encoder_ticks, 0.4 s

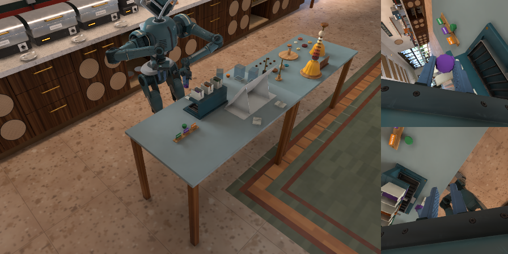R joints 115 68 -100 115 -76 98 93, 391 -304 329, 1 -1 -100, -71 -70 0, 22. L joints 78 17 -119 122 -12 -64 -15, 392 -94 177, 67 -64 -38, 7 56 -82, 33. Torso joints 442. Base. Camera 1734 -1338 1362, -55 52 -66, 70 71 -2
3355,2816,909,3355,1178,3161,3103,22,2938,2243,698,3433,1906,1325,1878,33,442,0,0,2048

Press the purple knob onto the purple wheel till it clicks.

3356,2816,909,3355,1178,3161,3103,22,2943,2252,682,3383,1877,1379,1886,14,442,0,0,2048
